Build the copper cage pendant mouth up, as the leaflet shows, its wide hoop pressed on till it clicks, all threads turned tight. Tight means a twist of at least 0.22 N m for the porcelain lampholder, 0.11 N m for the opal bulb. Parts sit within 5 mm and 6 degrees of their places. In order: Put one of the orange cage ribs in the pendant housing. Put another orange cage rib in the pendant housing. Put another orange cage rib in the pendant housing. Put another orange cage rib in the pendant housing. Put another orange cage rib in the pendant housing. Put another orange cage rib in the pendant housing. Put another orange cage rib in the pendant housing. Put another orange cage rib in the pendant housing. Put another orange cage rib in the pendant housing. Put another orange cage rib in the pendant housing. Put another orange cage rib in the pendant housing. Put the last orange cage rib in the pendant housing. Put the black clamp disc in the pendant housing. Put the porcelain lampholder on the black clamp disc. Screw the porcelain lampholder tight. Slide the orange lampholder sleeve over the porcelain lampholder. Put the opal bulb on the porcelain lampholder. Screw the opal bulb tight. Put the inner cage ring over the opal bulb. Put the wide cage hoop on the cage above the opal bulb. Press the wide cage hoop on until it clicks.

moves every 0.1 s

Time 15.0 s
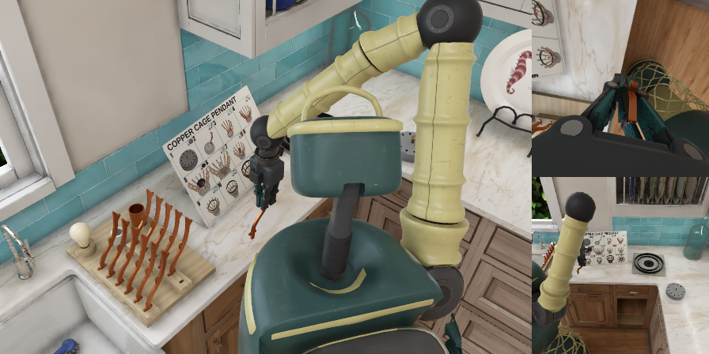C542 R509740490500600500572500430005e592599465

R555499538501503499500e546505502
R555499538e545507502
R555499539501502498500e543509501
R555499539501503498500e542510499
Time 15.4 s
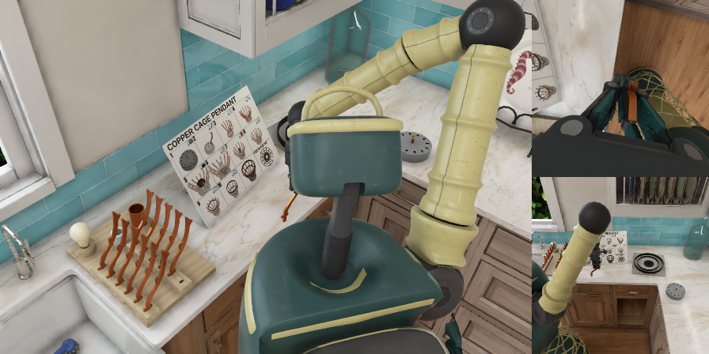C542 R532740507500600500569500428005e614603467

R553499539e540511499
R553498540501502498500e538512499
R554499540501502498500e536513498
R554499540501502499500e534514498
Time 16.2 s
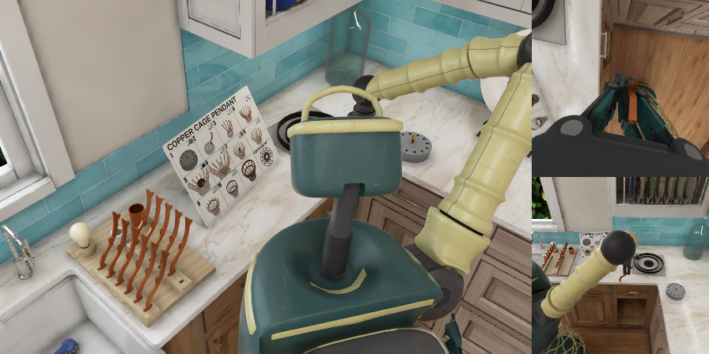C542 R578740542501600501564500424005e647617467

R553499541501503499500e522516502
R553499540501502499500e521517504
R554499540501502498500e519517505
R554499541501503498500e516518507
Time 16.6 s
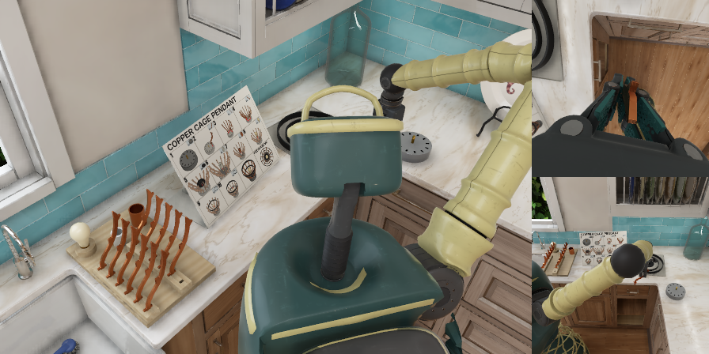C542 R601740559502600501562500421005e657625469

R553499542501503499500e513518509
R553499542501503499500e511518511
R553500541501503498500e509519513
R552500542502503498500e506520515
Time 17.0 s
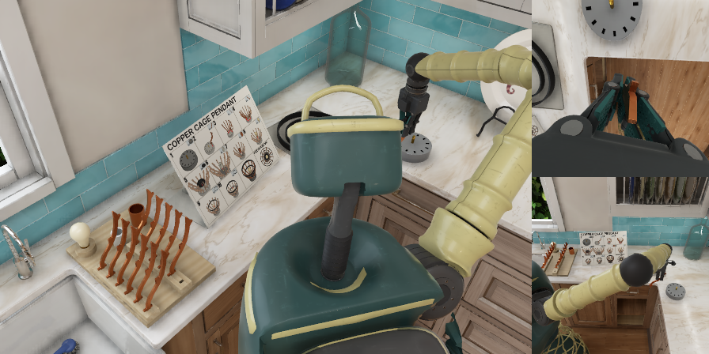C542 R621740575502600501558500419005e662634474

R551500543502503499500e504521518
R552500543501504499500e501523521
R550501545501504499500e497525525
R547502546501504499500e493527528
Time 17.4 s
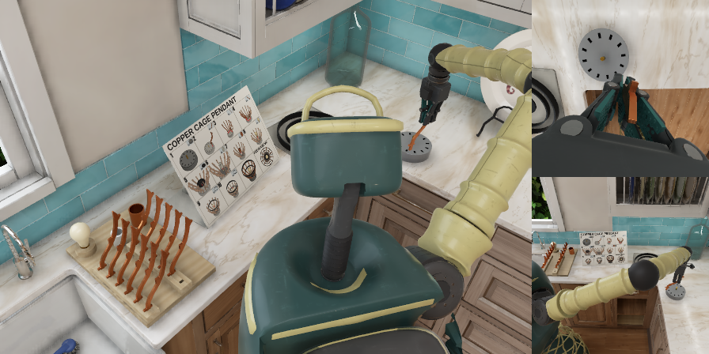C542 R646741597503600501554500416005e663644483

R544503545502504498500e490527530
R537504542502505498500
R527505535501505499500
R517506528501504499500
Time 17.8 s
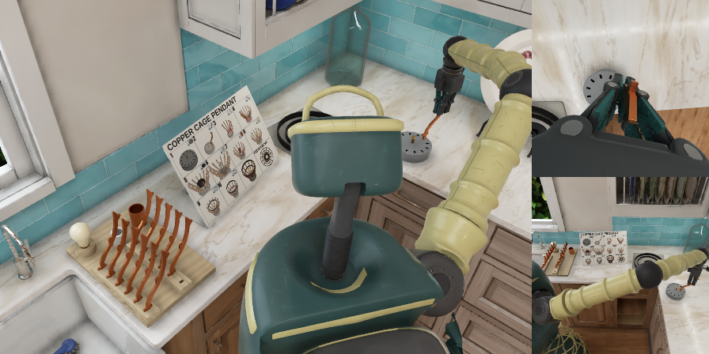C542 R662744614504600501548499412005e658657497

R508507519
R502507510
R500503504
R499500501
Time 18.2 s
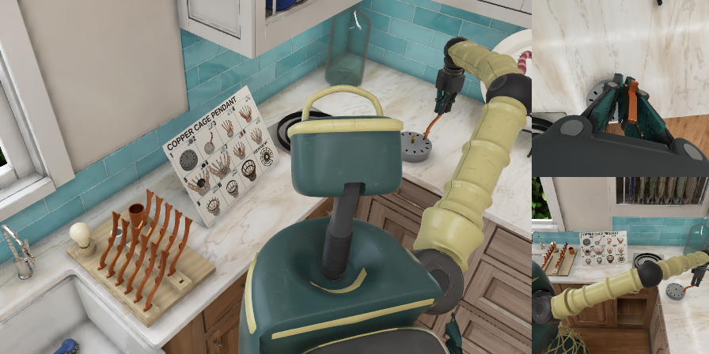C542 R665748620505600502546499411005e655662501

hold
hold
hold
hold
R499498499
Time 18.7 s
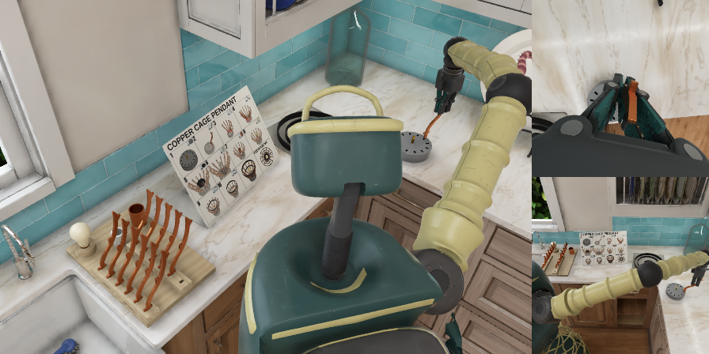C542 R665747620505600502546500411005e654662502

R499497498
hold
hold
hold
R500499500500501500500
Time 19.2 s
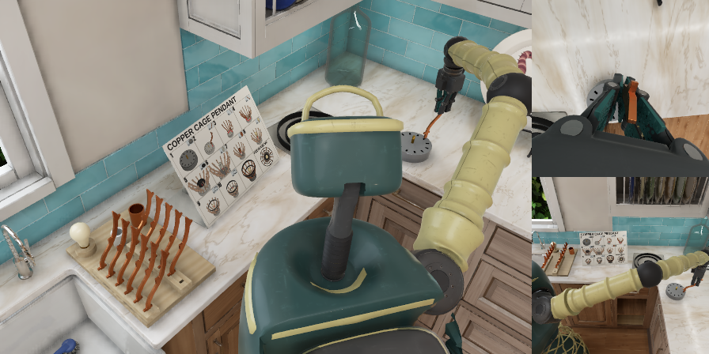C542 R665747620505600502546500411005e655661501

R498501501
R497502501
R497503501
R498503500
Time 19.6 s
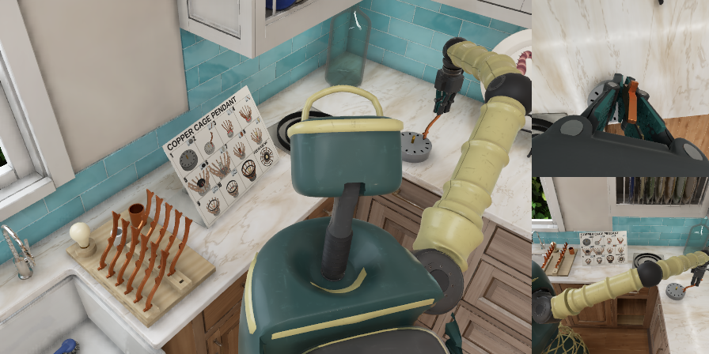C542 R664748620505600502545500411005e654662502

R499504499
R499504499
R499504500
R499503500
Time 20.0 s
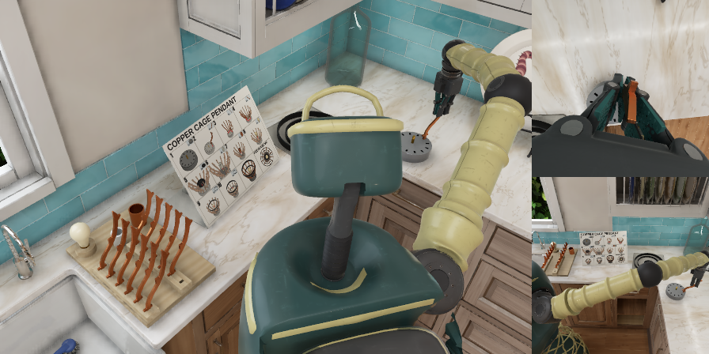C542 R664750620505600502545500411005e654663502

R499504499501500500500
R499504499
R500504499
R499504500
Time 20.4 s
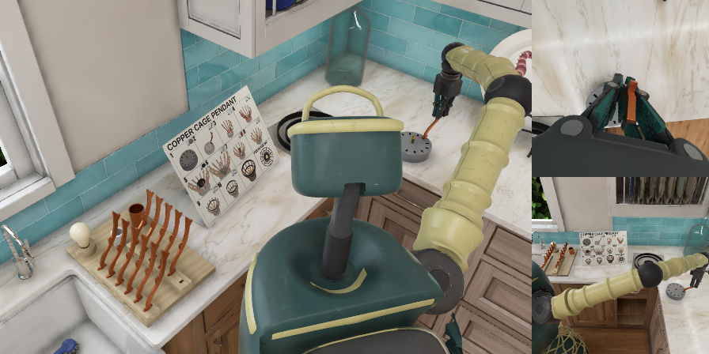C542 R664753620505600503545500411005e654663502

R499504500
R499503500
hold
R499500499
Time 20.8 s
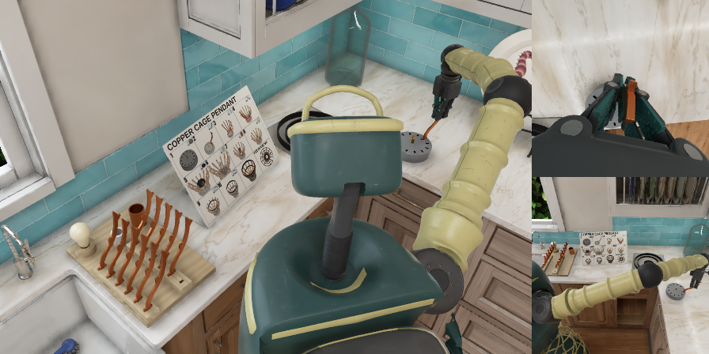C542 R664754620504600502546500411005e654664503

hold
hold
R499500499500500500528
hold
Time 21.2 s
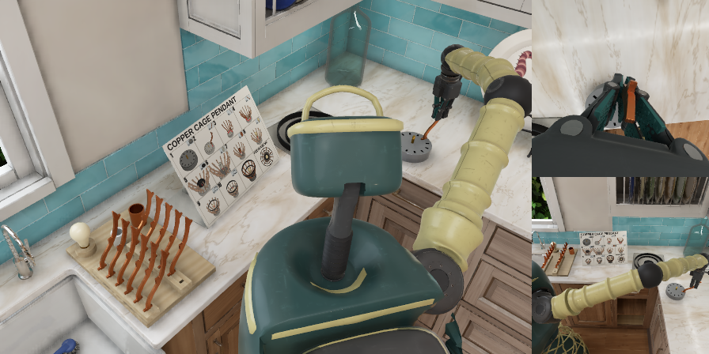C542 R664754620504600503545500411005e654664503

hold
hold
hold
hold
hold
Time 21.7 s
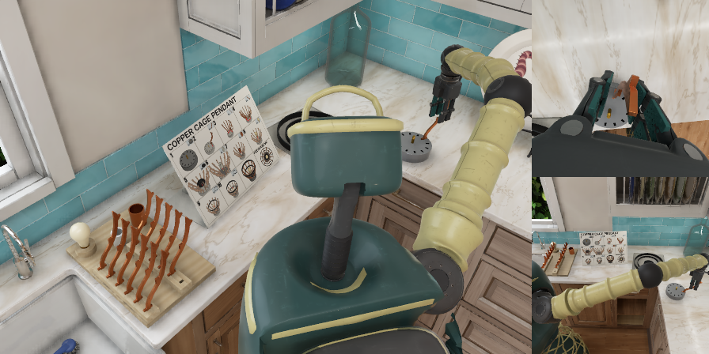C542 R664754620504600503545500411034e654664503

hold
R494497497500499500500e503498497
R486494493e503492494
R474489486500499500500e503482489
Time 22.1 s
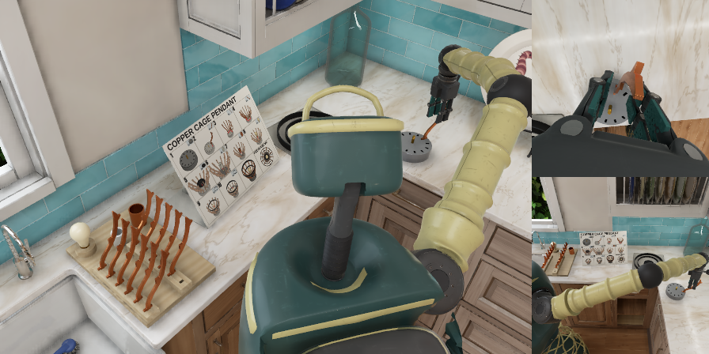C542 R660753618504600503546500411034e655662501

R463485480500498500500
R453483472500497500500
R451484469499497500500e501470480
R468490479e508489486
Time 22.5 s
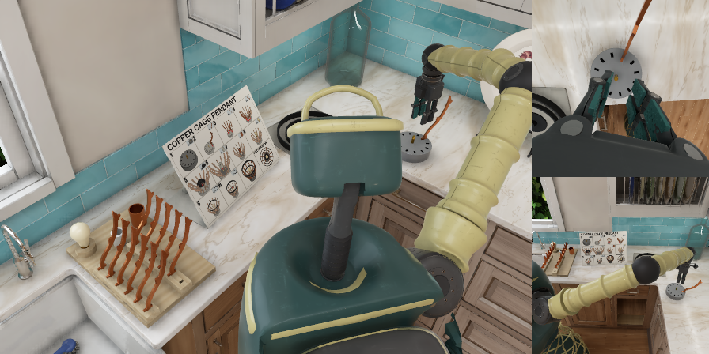C542 R642747606505600503550500413034e656649493

R489497492e515508494
Re519518497
R501502502e518520498
Re516520498
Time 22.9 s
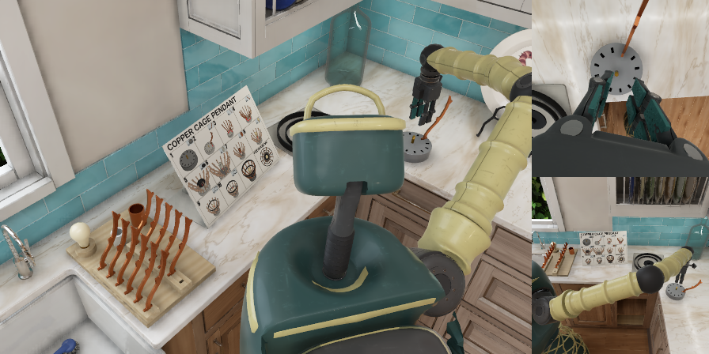C542 R642747606504600502550500413034e663655491

R484494490500499500488e514510494
R462490475500498500500e510494487
R447486465500497500500e504482484
R443485461500497500500e501480485
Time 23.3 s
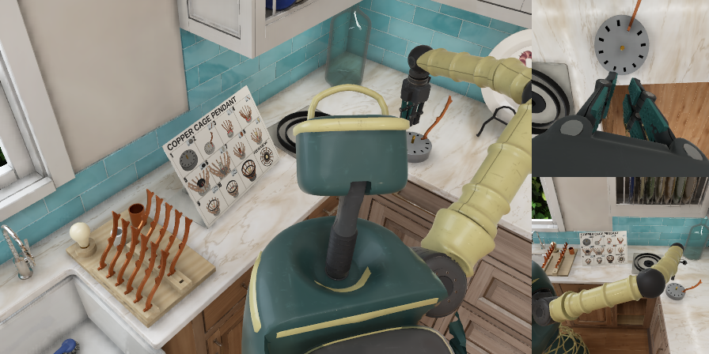C542 R626743595504600503553500415022e666653487

R444487460500498500500e500482486
R445488461499497501500e498483488
R446489462499497501500e495483491
R448490462499497501500e492482493
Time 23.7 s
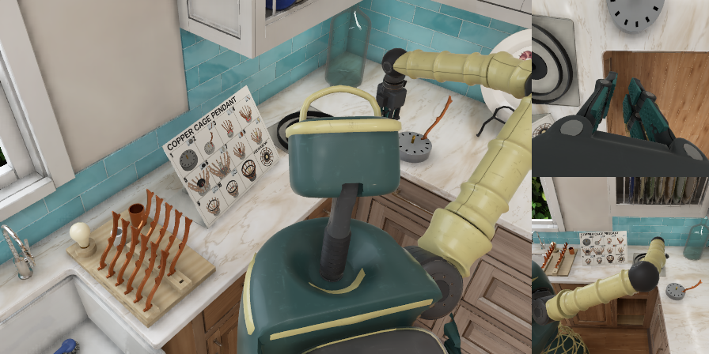C542 R602738578504600504556500417022e665644481

R450492461499497501500e493486494
R447489461499497501500e494490496
R445488460499498501500e489487498
R444488460499497501500e482482500
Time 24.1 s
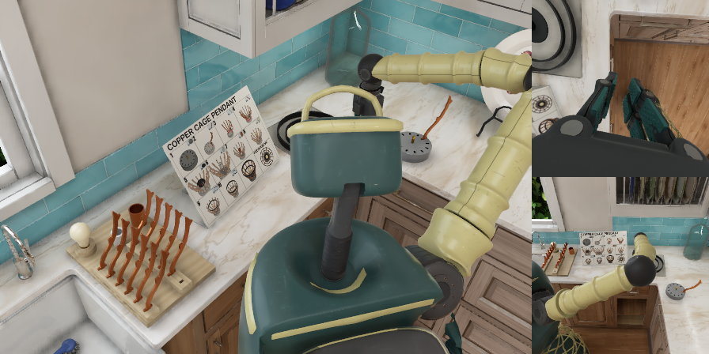C542 R580734560504600503559501419022e661638479

R445490461499497501500e479481501
R445490461499497501500e476481501
R445490460498497501500e474481501
R446490460498497501500e472480502
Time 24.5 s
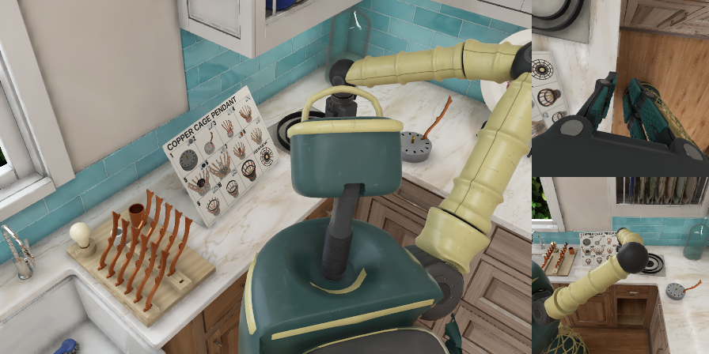C542 R557729542503600502563500422022e651629479

R446490460499498501500e470480502
R445490460499498501500e467480502
R445491461499497501500e465481502
R445491461499497502500e463482501
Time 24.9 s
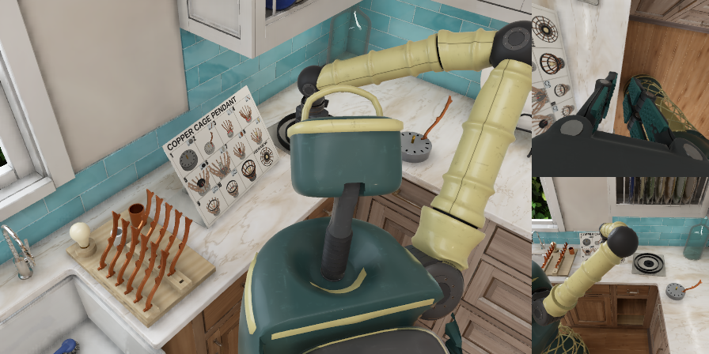C542 R534725525503600502566500425022e636620479

R445492460499497502500e461483501
R445492460499497501500e459484500
R445492460499497501500e457485500
R445493460499498501500e456486499
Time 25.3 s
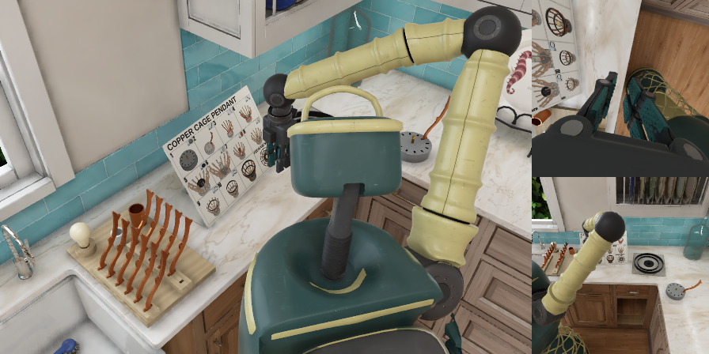C542 R512722507502600502569500428022e618612479

R445493460499498501500e454487498
R445494460499497501500e453489497
R444495460499497501500e452490496
R444496460499497501500e450492495
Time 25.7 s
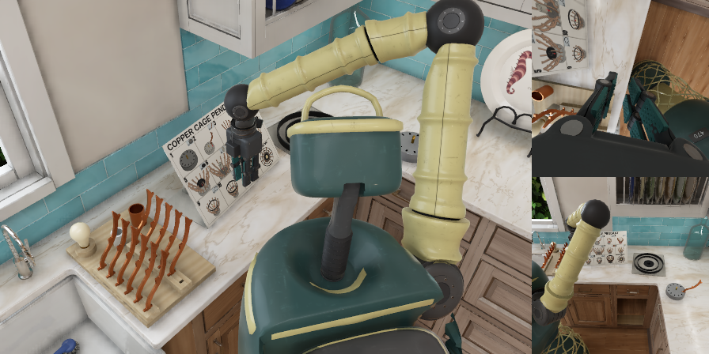C542 R489720489502600502572500431022e597606476

R444498460499497502500e450494494
R445500460499498502500e449496492
R445502460499498501500e447498491
R445505460499497501500e446501491
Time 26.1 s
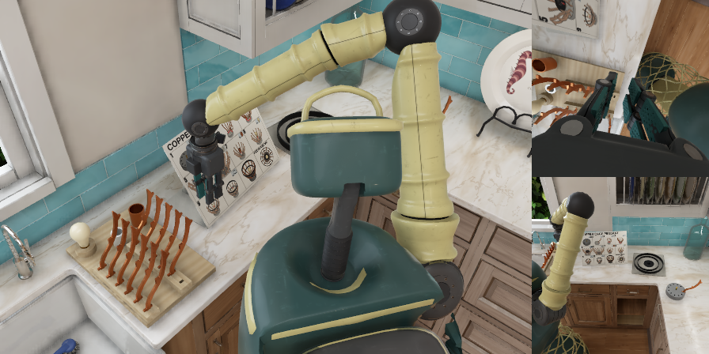C542 R466720471501600501575500434022e574604472

R447511462e446504491
R451520465499498501500e447508492
R460530472e450512495
R471541480e456514498
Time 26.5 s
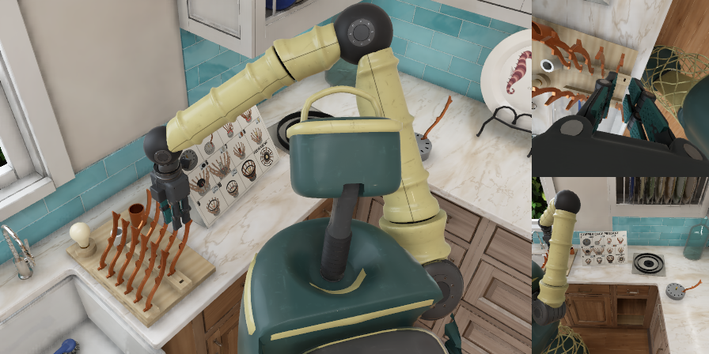C542 R448730457501600501576499435022e551607468

R481544488e463514500
R490542494e472513502
R496534498e481510503
R499523499e488507502
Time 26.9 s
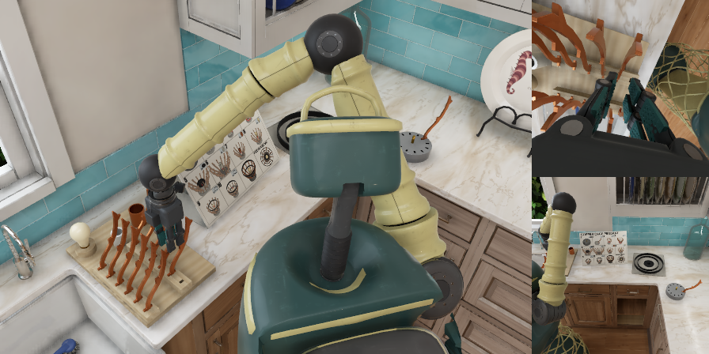C542 R444746455501600500576499436022e538613468

R500513500500501501500
hold
R500500500500500501500
hold
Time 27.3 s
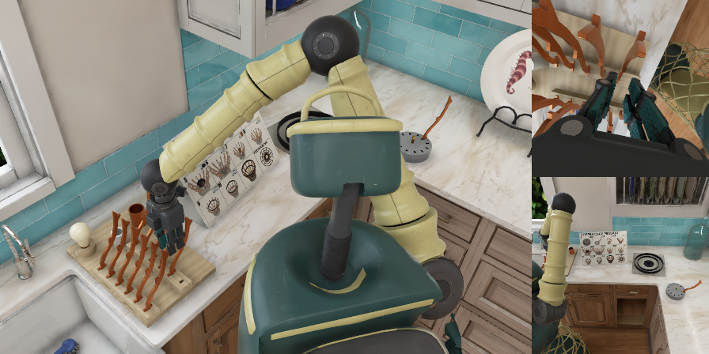C542 R444748455500600500576500435022e536614468

R500500500
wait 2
R500501501
R500502501
hold
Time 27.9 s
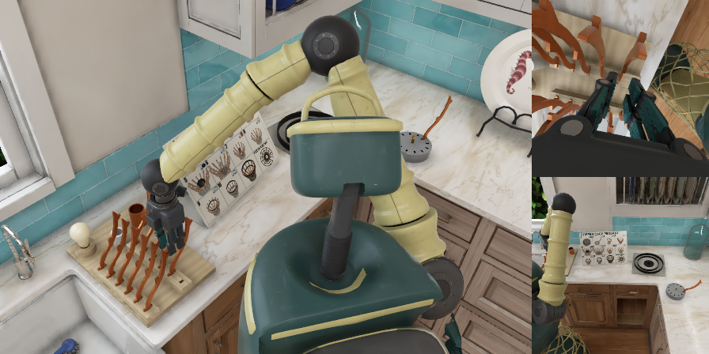C542 R444749455500600500576500435022e536614468

hold
hold
R503501503
R507504508
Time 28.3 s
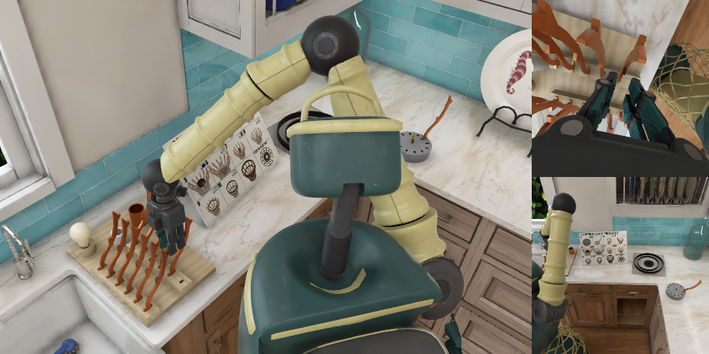C542 R445749456500600500576500435022e536614468

R511508512499500500500
R513511515e508506513
R510510513e506505511
R507507508
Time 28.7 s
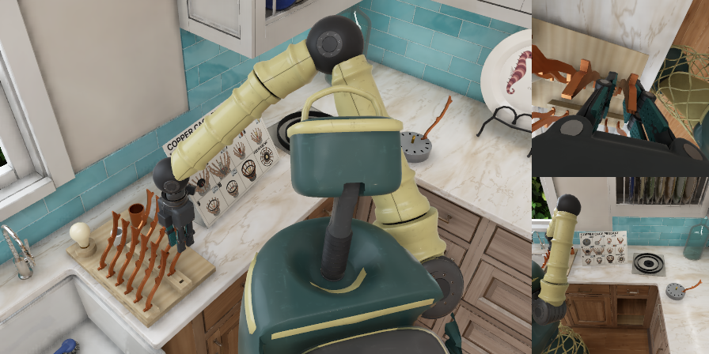C542 R449753461500600499576500435022e539616473

R503503503
hold
hold
R501500500500500500478
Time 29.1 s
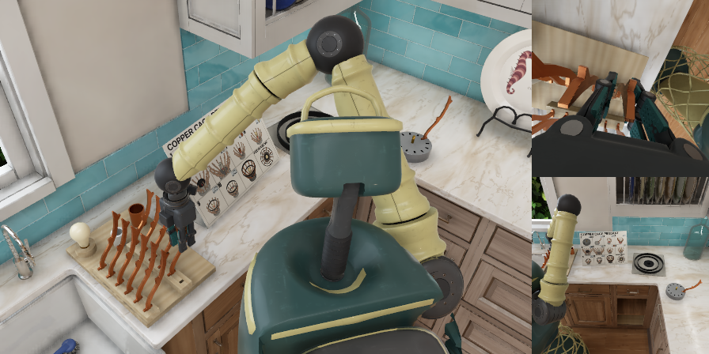C542 R450754462500600499576500435022e539616473

hold
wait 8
R500499500
hold
hold
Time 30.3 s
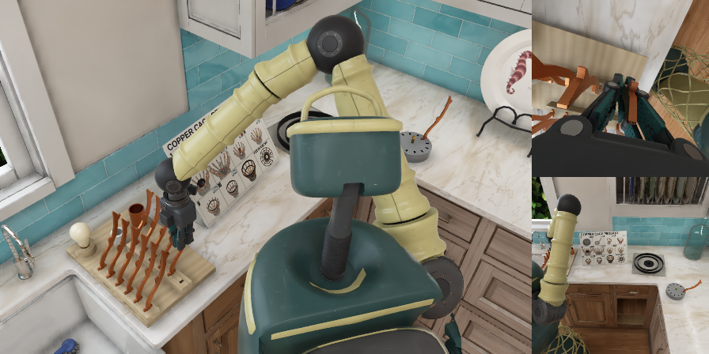C542 R450754462500600499576500435005e539616473

hold
R500493500
R500486500
R500477500e513493499
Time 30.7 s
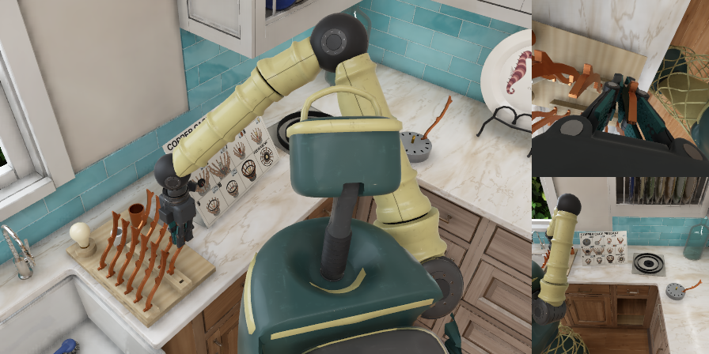C542 R450750462500600499576500435005e541614472

R500473500e516492499
R500476500e514493499
R500484500
R500492500
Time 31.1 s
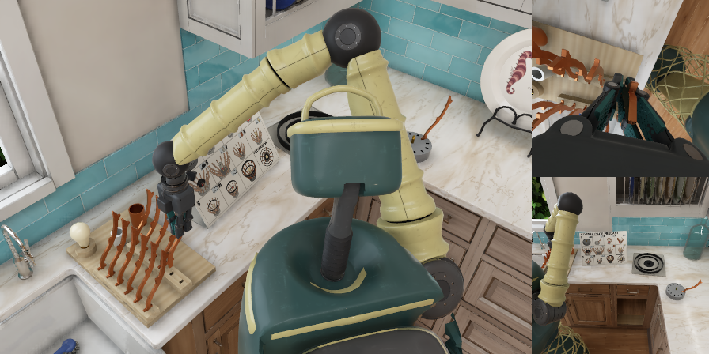C542 R450741462500600499576500435005e547611472

hold
hold
hold
R506500503
R514499508
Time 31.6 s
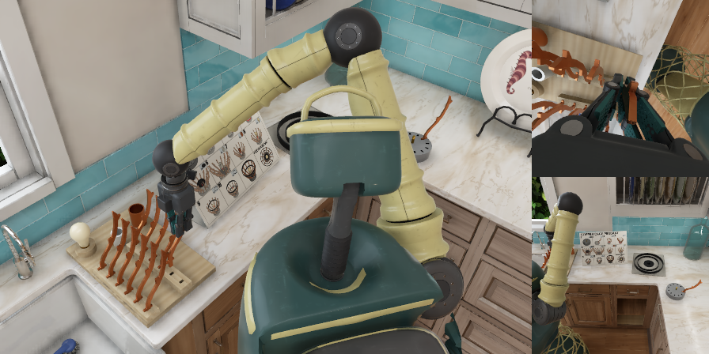C542 R451741462500600499576500435005e548611472

R525498516e525497508
R536498523500499500500e534498512
R545498531e544498514
R551499538e549499514
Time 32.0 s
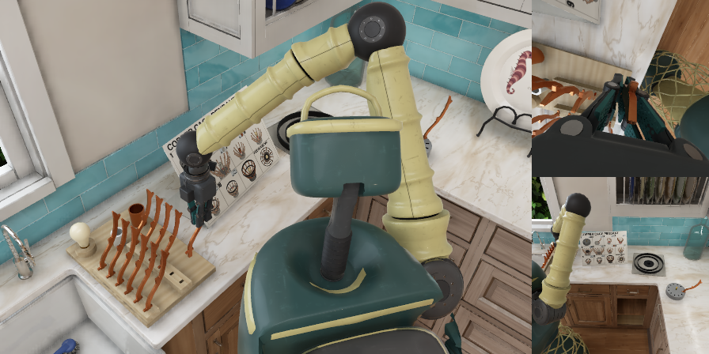C542 R465740473499600499577500436005e562610477

R552499541e551501514
R552499542501500499500e551503513
R552499542e551505511
R552499542e550507508
